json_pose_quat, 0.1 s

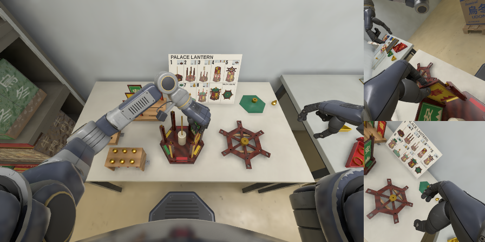R 347 -431 333, 0 1 -100, 97 26 1, 52, tips 15 13 124, 24 80 125, 7 80 125, -10 41 66, -21 39 59. L 384 -69 239, -4 -10 -99, 39 92 -11, 0, tips 16 -39 124, 17 -54 126, 6 -45 64, -10 -43 57, -21 -41 52. Base. Head 0 57. Camera 103 -2 749, 54 0 -84, 0 -100 0
{"right": {"position": [0.347, -0.431, 0.333], "rotation": [0.002, -0.609, -0.793, -0.005], "gripper": 0.052, "thumb": [0.015, 0.013, 0.124], "index": [0.024, 0.080, 0.125], "middle": [0.007, 0.080, 0.125], "ring": [-0.010, 0.041, 0.066], "little": [-0.021, 0.039, 0.059]}, "left": {"position": [0.384, -0.069, 0.239], "rotation": [0.009, -0.198, -0.979, 0.053], "gripper": 0.000, "thumb": [0.016, -0.039, 0.124], "index": [0.017, -0.054, 0.126], "middle": [0.006, -0.045, 0.064], "ring": [-0.010, -0.043, 0.057], "little": [-0.021, -0.041, 0.052]}, "base": [0.000, 0.000, 0.000], "head": [0.001, 1.001]}

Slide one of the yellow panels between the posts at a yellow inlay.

{"right": {"position": [0.348, -0.431, 0.333], "little": [-0.022, 0.039, 0.059]}, "left": {"position": [0.384, -0.069, 0.209], "rotation": [0.008, -0.198, -0.979, 0.053], "thumb": [0.018, -0.048, 0.122], "index": [0.018, -0.044, 0.123], "middle": [0.006, -0.045, 0.065]}, "head": [0.003, 0.998]}
